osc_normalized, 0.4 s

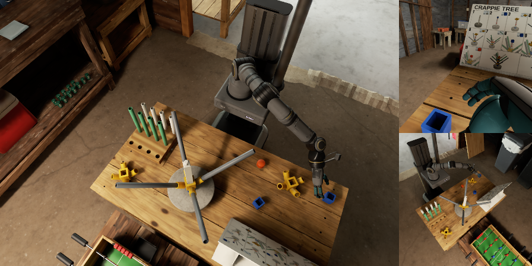R 368 560 795, 4 64 -77, 100 -6 0, 60, tips 13 3 104, 17 76 105, 3 75 105. Base. Camera 927 273 1918, -42 -27 -87, -49 87 -3

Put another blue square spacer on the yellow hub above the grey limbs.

[0.001, 0.139, -0.142, 0.000, 0.000, 0.000, -0.48, 0.000, 0.000, 0.000, 0.000, 0.000, 0.000, 0.000, 0.000, 0.000, 0.000, 0.000, 0.000]
